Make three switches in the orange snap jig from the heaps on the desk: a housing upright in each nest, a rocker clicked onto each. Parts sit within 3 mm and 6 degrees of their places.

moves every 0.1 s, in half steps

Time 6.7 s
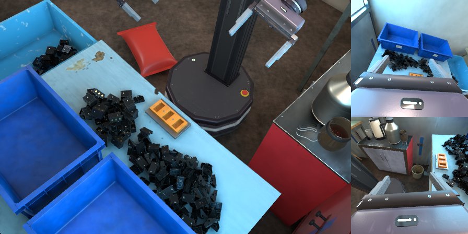C557 R493707498573552455449497414110e453619589 L557648396435552444428482568110e659653461

R501498502 L501498502
B503501500
B511503501
B521505502
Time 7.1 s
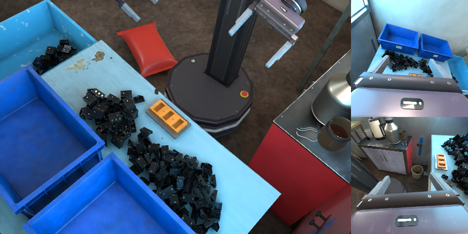C557 R492707496573552455449497414110e452619587 L557647394435551444428482567110e658653459

B531508502
B539510503
R499502496 B544512503
B546512503
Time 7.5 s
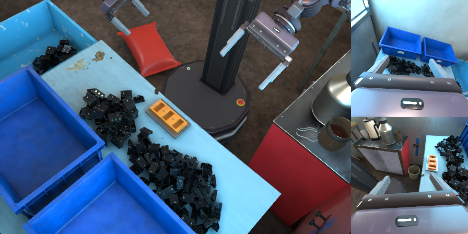C557 R484708477573552456450498414110e444619570 L549648376435552444428482567110e652653444

B545512503
B543511504
B538510503
B532508502
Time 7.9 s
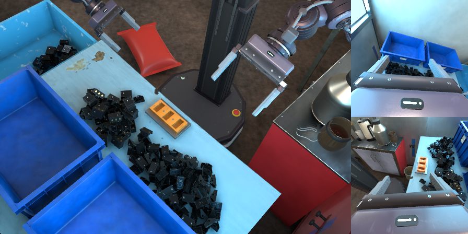C557 R477708461574552457451498413110e436619552 L544648360436552443427482566110e645653427

B523506501
B513503501
hold
hold
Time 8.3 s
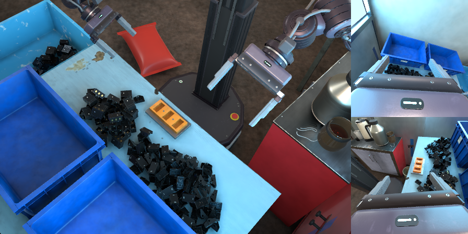C557 R475708454574552457451498413110e433619545 L542648354436552443427482566110e642653421

hold
hold
hold
hold
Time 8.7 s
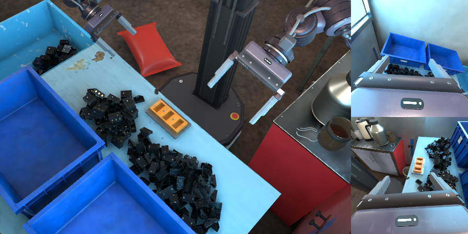C557 R475708454574552457451497413110e433619545 L542648354436552443427482566110e642653421

hold
hold
hold
hold
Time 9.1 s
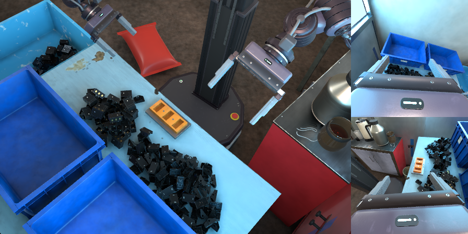C557 R475707455574552457451497413110e433619545 L542648355436551443427482566110e642653421

hold
R500498500e500504500 L500498500e501498490
Re501510504 L502496500e500500484
Re502516509 Le499504479
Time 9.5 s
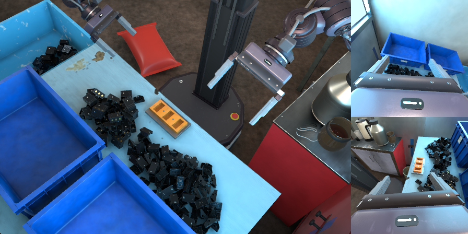C557 R475708454574552457451498413110e433620546 L542648354436552443427482566110e642653420

Re501518511 Le500504477
R501496502e501522513 Le502502474
Re503524513 Le502500474
Re503526513 Le502500474
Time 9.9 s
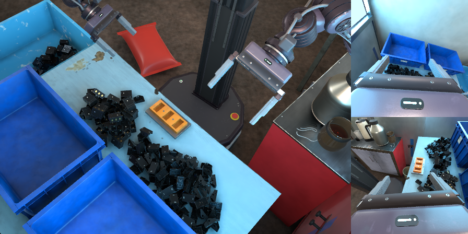C557 R475707455574552457451497413110e433624549 L542648354436552443427482566110e643654415

Re503526511 L501498502e504498476
R501500502e501526511 Le503498480
Re502522507 Le502498484
Re501518504 L501500502e502496490
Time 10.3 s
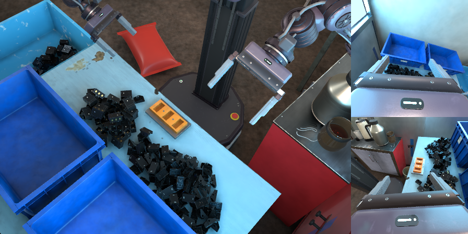C557 R475707455574552457451497413110e434630553 L542648354436552443427482566110e643655411

R500500502 Le503496495
hold
hold
hold
hold
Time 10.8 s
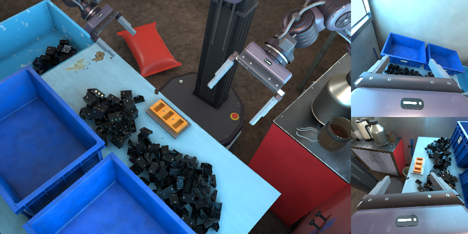C557 R474707454574552457451497413110e434631553 L542648354436552443427482566110e644654410

R502502499504510501460 L494520507502500492460e512468495
R501506496506522501460 L489544512506502485460e518438492
R498508493507530504460 L487558511509502482460e508436485
R494510490509534504500 L486566507511502480500e484470475
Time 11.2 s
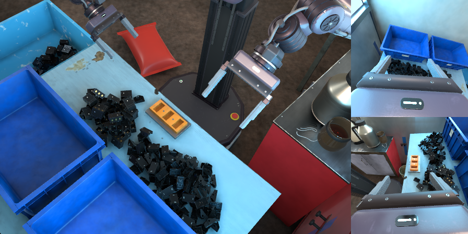C557 R474709453564556447436501423102e436632557 L539658356442562446426487566093e646645408

R491512485511536505500 L484572504511504480460e466502471
R490516481513542505460 L482586508512506478460e464512470
R488516481515546506472 L486598513512510478462e466520479
R490516483515548506500 L493600519511514480500
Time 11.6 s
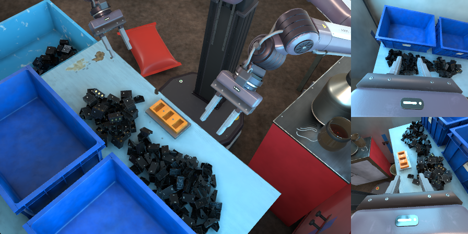C557 R472713448543564436415505448052e437633561 L535678357450575456428493569035e639646403

R489516485515550506500 L501600521508516484500
R489516485515550506500 L507600522505518487500
R489518485515548506500 L513598524502520490500
R489518487515548506500e482500456 L519594523501522494500
